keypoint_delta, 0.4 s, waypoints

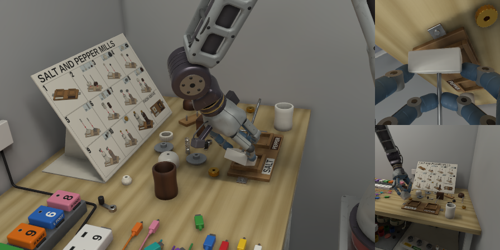R 105 432 767, 46 82 34, -65 5 76, 51, tips 18 -34 146, 18 33 146, -18 10 141, -18 -6 139. Base. Camera 1376, -2 44 90, 100 6 0

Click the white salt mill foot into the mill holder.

R505551505517428599521421561t500535488i500453479m500480489r500514493
